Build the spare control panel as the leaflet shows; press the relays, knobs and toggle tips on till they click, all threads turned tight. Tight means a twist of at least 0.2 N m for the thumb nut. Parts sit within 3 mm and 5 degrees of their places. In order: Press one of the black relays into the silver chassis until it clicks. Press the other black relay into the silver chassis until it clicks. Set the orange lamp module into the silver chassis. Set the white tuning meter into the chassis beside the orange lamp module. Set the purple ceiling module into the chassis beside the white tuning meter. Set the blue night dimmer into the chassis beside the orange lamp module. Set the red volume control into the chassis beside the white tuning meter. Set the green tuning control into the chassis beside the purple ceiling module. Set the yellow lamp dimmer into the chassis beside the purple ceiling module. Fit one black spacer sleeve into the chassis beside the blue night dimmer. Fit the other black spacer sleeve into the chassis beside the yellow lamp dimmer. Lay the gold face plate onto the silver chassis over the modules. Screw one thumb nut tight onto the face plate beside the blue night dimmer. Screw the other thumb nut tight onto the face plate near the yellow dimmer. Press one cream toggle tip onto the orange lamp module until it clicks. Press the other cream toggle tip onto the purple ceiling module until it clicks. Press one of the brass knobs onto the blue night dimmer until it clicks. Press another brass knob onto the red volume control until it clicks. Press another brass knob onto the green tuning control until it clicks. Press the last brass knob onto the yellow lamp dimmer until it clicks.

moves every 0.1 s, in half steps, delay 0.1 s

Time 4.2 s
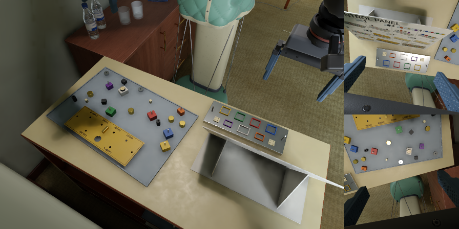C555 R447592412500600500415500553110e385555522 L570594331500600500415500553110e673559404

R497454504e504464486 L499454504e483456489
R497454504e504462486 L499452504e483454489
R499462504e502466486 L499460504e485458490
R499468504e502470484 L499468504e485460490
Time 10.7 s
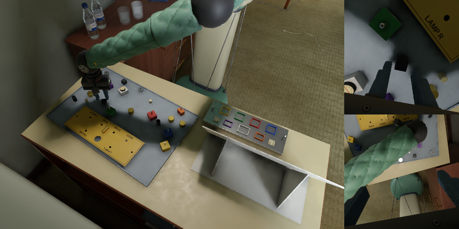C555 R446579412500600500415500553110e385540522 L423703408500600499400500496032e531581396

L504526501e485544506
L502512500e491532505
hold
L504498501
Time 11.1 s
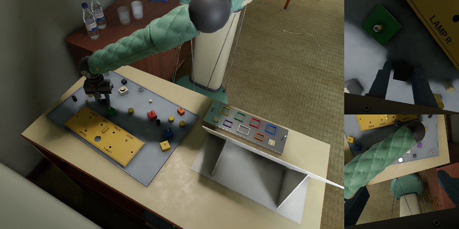C555 R446579412500600500415500553110e385540522 L423708408500600499400500496032e531584396

hold
L502498500500500500468
hold
hold
hold
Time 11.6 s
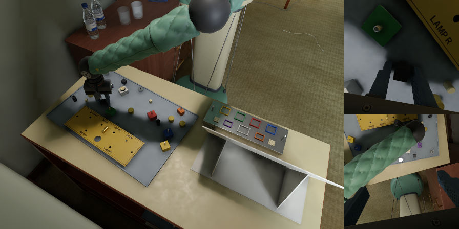C555 R446579412500600500415500553110e385540522 L423708408500600499400500496020e530584396

hold
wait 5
L504494503
hold
hold
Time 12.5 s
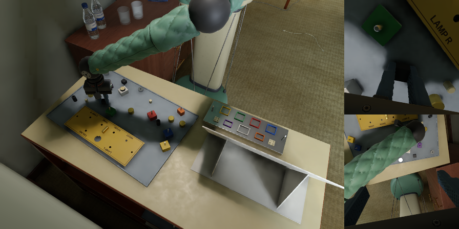C555 R446579412500600500415500553110e385540522 L423707408500600499400500496020e530584396

hold
L502486500
L502474500
L502452500
L504438503e502480500
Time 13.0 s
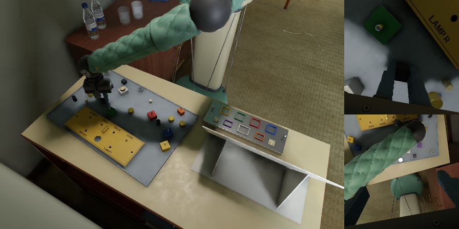C555 R446579412500600500415500553110e385540522 L423704408500600499400500496020e532581396

L506436501e502478500
L510442500e504484499
L521452497e511490494
L529456492
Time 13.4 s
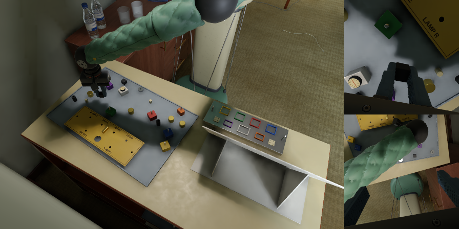C555 R446579412500600500415500553110e385540522 L424692408500600499400500496020e535573395

L542466488
L555474486
L567480482500502500500e546492479
L578486481500504500500e552490478
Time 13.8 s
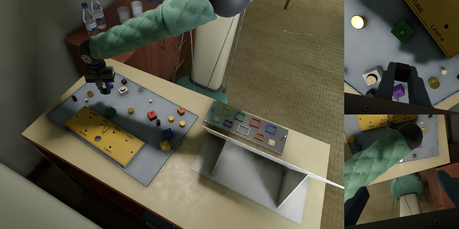C555 R446579412500600500415500553110e385540522 L433686405500600499400500496020e545567390

L590492477500506498500e565496473
L603496471500508498500e577502469
L608498470502508500500e583502470
L610496470502510500500e591504471
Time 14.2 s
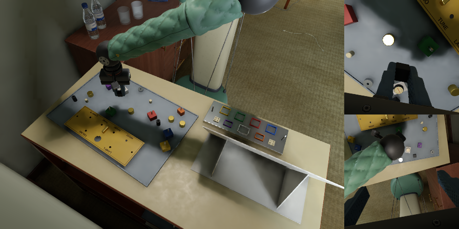C555 R446579412500600500415500553110e385540522 L450685400500600499400500501020e558564386

L610496470500510498500e606530468
L612498470500510498500e610538470
L610500470500510500500e602524479
L610496468500512500500e603516485
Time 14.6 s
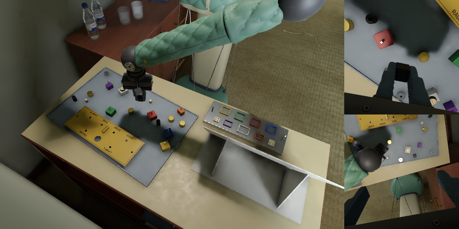C555 R446579412500600500415500553110e385540522 L475685393500600500400500509020e587565379

L610496470500512500500e613540487
L612498470500510498500e617540491
L612498470498510500500e605524500
L605498471498510500500e602528505
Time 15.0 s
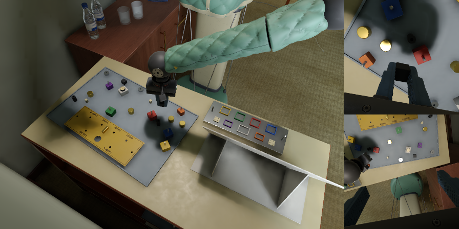C555 R446579412500600500415500553110e385541522 L496685387500600500401500516020e607569377

L605498471500510498500e612542509
L610498470500510498500e609536514
L610496470500512500500e600516521
L607496472500512500500e597516525
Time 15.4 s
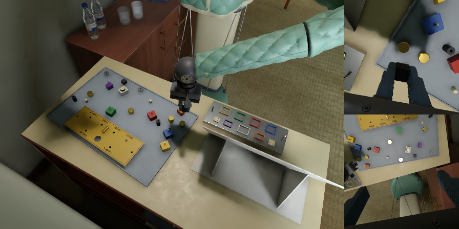C555 R446579412500600500415500553110e385541522 L521685379499600499403500525020e639574381

L605498473500510498500e601540529
L607496472500510498500
L607500472500510500500
L606496469498510500500
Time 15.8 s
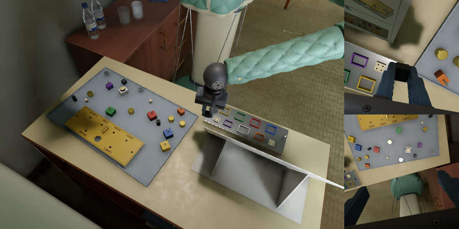C555 R447579412500600500415500553110e385541522 L544685372499600500405500532020e663580390

L605498471498510500500e577508542
L607496472500512498500e578512546
L605494473500510498500e577530550
L607498474500510498500e577538554
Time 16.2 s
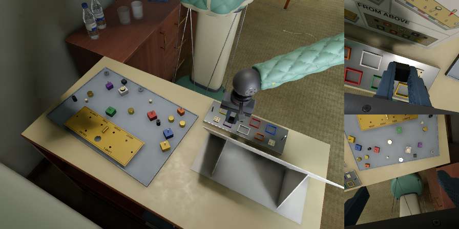C555 R446579412500600500415500553110e385541522 L567685366499600499408500540020e683584402

L605496471498510500500e567522553
L603496471498508500500
L593500474
L584504478500504498500
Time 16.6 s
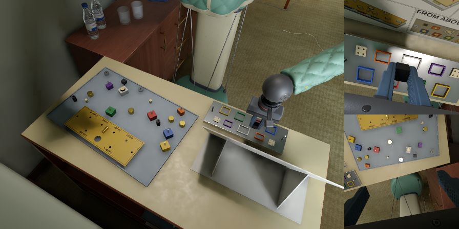C555 R447579412500600500415500553110e385541522 L586685360499600499411500545020e695587412

L571508482
L557514484
L544524488
L531532493
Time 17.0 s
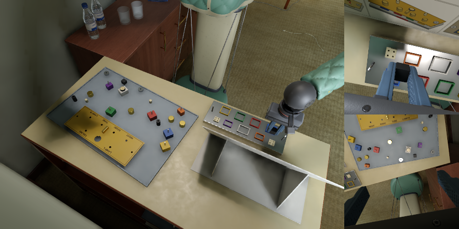C555 R446579412500600500415500553110e385541522 L603688355500600499412500547020e704590421

L519540497
L510542501
L502536502
L500524502
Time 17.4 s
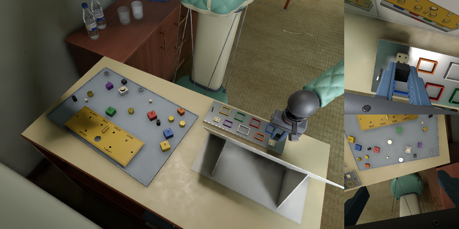C555 R446579412500600500415500553110e385541522 L607697354500600499412500547020e703592420

L500510502
hold
L499496504
hold
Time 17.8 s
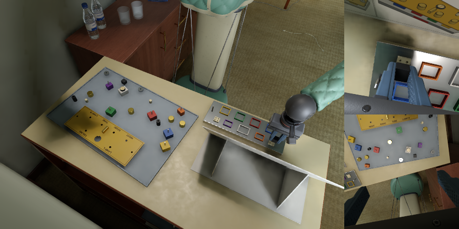C555 R446579412500600500415500553110e385541522 L607700354500600499412500547020e703592419

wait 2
L497496504
hold
L497496504
hold
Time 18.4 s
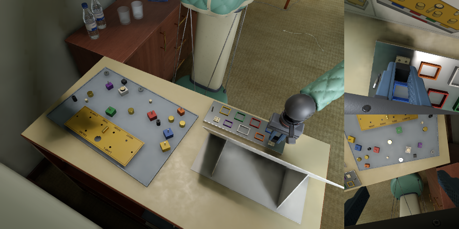C555 R446579412500600500415500553110e385541522 L606700354500600499412500547020e702592419

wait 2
L499504504e486494484
L499510504500500502500
L499510504
L501506504
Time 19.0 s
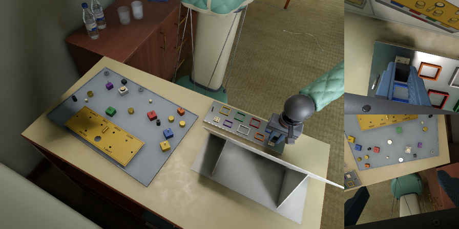C555 R446579412500600500415500553110e385541522 L606702354499600499412500547020e702591418

L500502502
L500504502e488510488
L499508504
L499510504
